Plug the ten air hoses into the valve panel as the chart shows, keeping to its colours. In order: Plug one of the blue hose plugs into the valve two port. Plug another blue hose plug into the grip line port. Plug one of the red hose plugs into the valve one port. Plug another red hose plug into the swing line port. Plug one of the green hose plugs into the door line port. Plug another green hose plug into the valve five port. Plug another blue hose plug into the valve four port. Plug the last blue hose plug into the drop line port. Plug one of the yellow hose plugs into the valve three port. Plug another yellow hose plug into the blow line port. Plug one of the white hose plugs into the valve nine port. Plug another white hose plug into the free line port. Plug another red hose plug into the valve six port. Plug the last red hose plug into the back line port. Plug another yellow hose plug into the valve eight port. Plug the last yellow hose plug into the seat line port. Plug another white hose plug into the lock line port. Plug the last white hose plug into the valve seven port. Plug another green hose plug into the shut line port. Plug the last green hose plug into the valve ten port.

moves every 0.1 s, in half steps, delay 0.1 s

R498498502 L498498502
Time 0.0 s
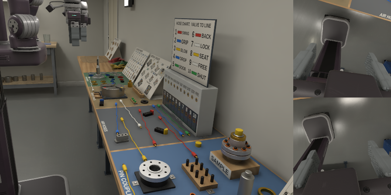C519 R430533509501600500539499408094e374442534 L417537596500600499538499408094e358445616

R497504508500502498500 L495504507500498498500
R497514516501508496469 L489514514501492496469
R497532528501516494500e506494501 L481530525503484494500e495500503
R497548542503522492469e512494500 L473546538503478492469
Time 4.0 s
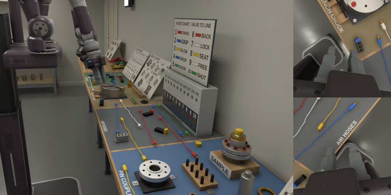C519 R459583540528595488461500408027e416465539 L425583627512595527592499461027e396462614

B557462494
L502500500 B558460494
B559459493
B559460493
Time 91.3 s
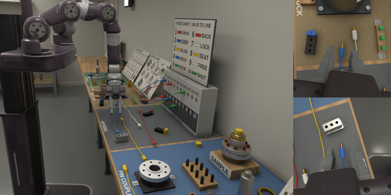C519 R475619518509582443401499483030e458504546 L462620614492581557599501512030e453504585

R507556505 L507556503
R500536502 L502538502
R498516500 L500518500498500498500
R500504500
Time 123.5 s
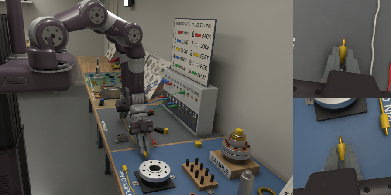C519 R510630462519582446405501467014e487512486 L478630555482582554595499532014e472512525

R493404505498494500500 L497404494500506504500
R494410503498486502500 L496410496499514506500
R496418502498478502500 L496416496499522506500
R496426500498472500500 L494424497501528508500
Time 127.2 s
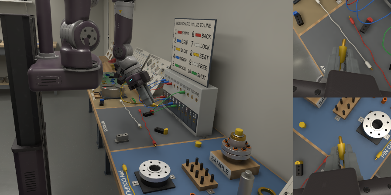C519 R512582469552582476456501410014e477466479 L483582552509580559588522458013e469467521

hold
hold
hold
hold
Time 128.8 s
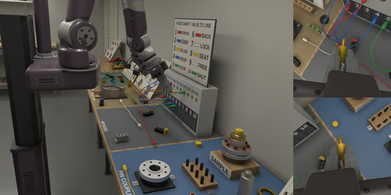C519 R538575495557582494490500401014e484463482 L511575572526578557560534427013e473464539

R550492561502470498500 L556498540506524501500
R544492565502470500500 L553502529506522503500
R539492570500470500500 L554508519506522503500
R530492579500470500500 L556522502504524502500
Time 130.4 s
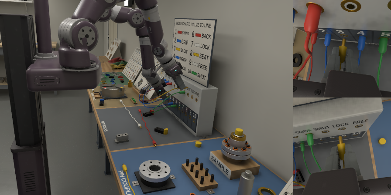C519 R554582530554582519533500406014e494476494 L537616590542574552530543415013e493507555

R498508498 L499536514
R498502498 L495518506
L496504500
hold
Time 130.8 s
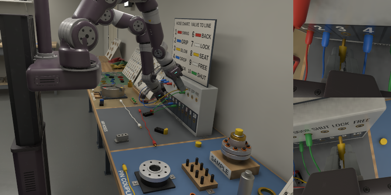C519 R554583531554582519533500406014e495477495 L537622592543574552530542415013e493512557

hold
R498498498
hold
hold
L500498498
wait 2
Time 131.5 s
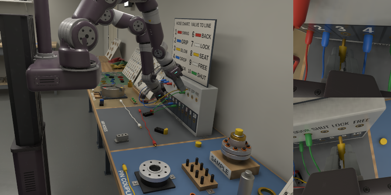C519 R554583530554582519533500406014e495477495 L538622592543574552530542415013e493512557

hold
L500498500500502502500
L504500502
L506500503498502502500
L508498503
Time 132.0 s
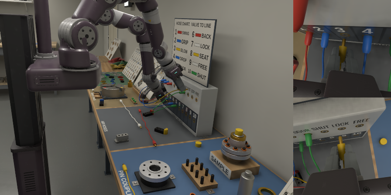C519 R554583530554582519533500406014e495477495 L538622592542575551529542414013e493512558

L508498503
L508498503
L508498503
L510496503
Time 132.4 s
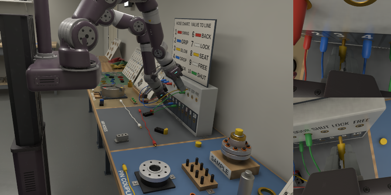C519 R554583530554582519533500406014e495477495 L540622593542575550528542414013e493512558

L512496503
L514496503
L516496506
L518496506
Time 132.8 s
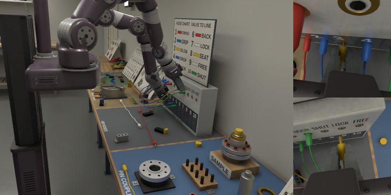C519 R553583530554582519533500406014e495477495 L542622594542576550528542414013e494513559

L518494504
L518494506
L521494506
L523494506502502496500
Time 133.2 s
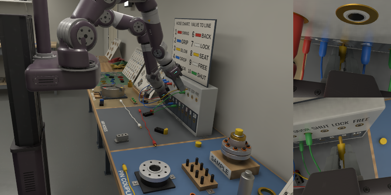C519 R553583530554582519533500406014e495477495 L542622594541576550528541414013e494513559

L525494507
L527494507
L521492506
L525492507
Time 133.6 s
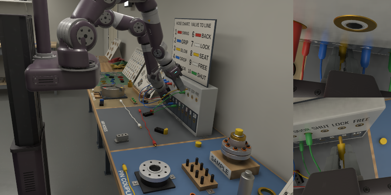C519 R553583530554582519533500406014e495477495 L543622594541576551529542414013e494514559

L527492507
L531492509
L533492509
L504502500500500500500
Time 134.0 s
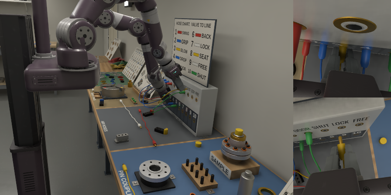C519 R553583530554582519533500406014e495477495 L543622594540576551529542414013e494514559

hold
hold
hold
hold
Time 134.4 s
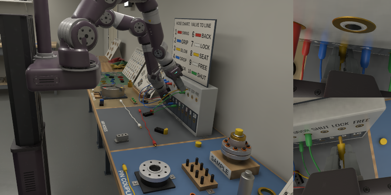C519 R554583530554582519533500406014e495477495 L543622594540576551530542414013e494514558

hold
L502502498
L498502498
hold
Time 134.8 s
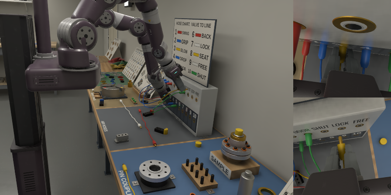C519 R554583530554582519533500406014e495477495 L543622594540576551530542414013e494514558

hold
hold
L498498498500500500500
hold
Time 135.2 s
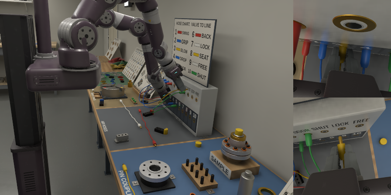C519 R554583530554582519533500406013e495477495 L543622594541576551529542414013e494514558

hold
hold
L498498498500500500500
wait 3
L498498498500500500516
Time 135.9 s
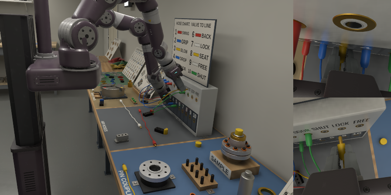C519 R554583530554582519533500406013e495477495 L543622594541575551530542414013e494514558

hold
hold
hold
L498496498
L496490496500502502500
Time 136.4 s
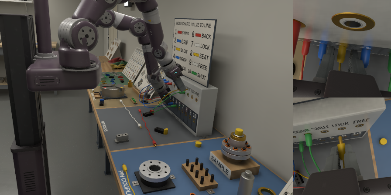C519 R554583530554582519533500406013e495477495 L543622594541575551530542414029e494513558

L495480489
L494460477500500502500
L491438465
L490414457
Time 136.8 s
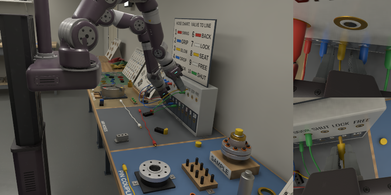C519 R554584531554582519533500406013e495477495 L543617591540576551529542414029e494505555

L485404450
L483400448
L483402452498500502500
L479412470494500499500
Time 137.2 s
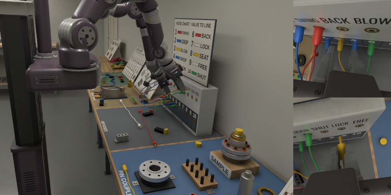C519 R554583530554582519533500406013e495477495 L540597581541576551529542414029e489486548

R498498504 L470424497490498497500
R492500517 L458440534484498494500
R487502535 L450454563479500494500
R480504564 L446464579473500491500
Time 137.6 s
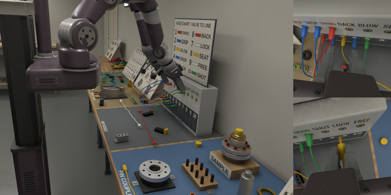C519 R553584532554582519533500406014e494478497 L534582583543579544530533411029e478472554

R476504582 L446468581473498491500
R476504576 L453474568479498494500
R480502562 L463478551484500496500
R485500553 L470480541486500497500
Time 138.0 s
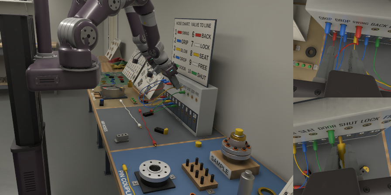C519 R549585548554582518533499405014e492481507 L524576599548583529531515406029e464467566

R485502555 L470480541486498497500
R479508572 L469478547484500496500
R477514586 L469480549484500494500
R482522577 L474488536488500497500
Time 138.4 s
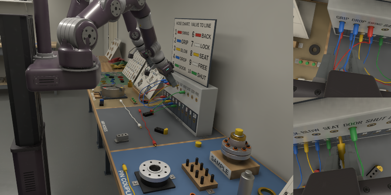C519 R545587562554582518533500405014e488488515 L518572609550584521532504405029e460462576

R491528553502500498500 L484492515492500499500
R500526524 L494494499498500500500
R504520504
R503510494
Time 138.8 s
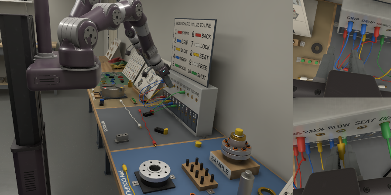C519 R544593573554582518532500405013e487496519 L515571613551584517532500405029e459461578

R500502496
hold
hold
hold
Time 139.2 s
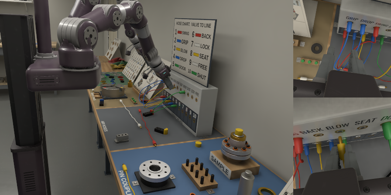C519 R544594572554582519532500405013e488497519 L515571613551584517532500405029e459462578

R502500496
R509500495500502500500
R510498497
R508498501
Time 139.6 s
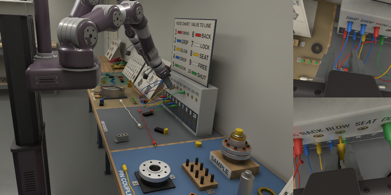C519 R545594572554582518532500405014e488498519 L515571613551584517532500405029e459461578

R508498503
R510496501
R510496499
R510496501
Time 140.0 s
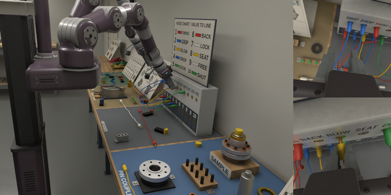C519 R547594573554582518531499405014e489499519 L515571613551584517532500405029e459461578

R514496503502500498500
R516496504
R516496506
R516496504
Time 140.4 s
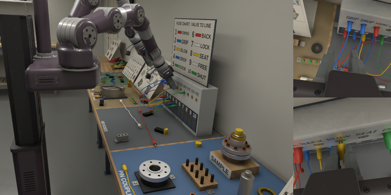C519 R549594573554582518531500405013e490500519 L515571613551584517532500405029e459462578

R518496506
R520494506
R521494506
R523494508
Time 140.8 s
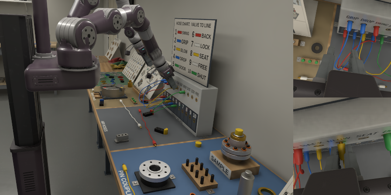C519 R549594573553583517531500405014e491501519 L515570613551584517532500405029e459462578

R521496508
R520494506
R523494508
R525492509
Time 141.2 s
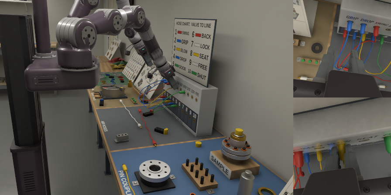C519 R550594574553583517531500405014e491502519 L514570613551584517532500405029e459462578

R529492509
R531492511
R506502499500500500500
hold
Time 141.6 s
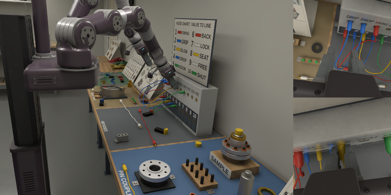C519 R550594574552584517531499405014e492502518 L514570613551584517532500405029e459462578

hold
hold
hold
hold
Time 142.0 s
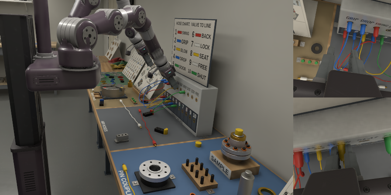C519 R550594574552584517532500405014e491502518 L515570613551584517532500405029e459462578

R502502498
R498502496
R496502496
hold
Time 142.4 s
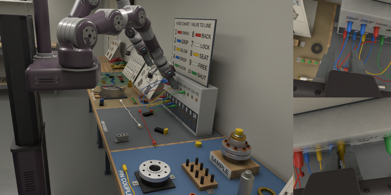C519 R550594574553583517531500405014e491501519 L515571613551584517532500405029e459462578

hold
R498498496
R498498496500500500500
hold
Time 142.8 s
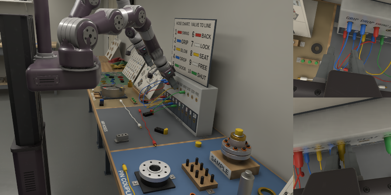C519 R550594574553583517532500405014e491501518 L515571613551584517532500405029e459462578

hold
R496498498500500500516
hold
hold
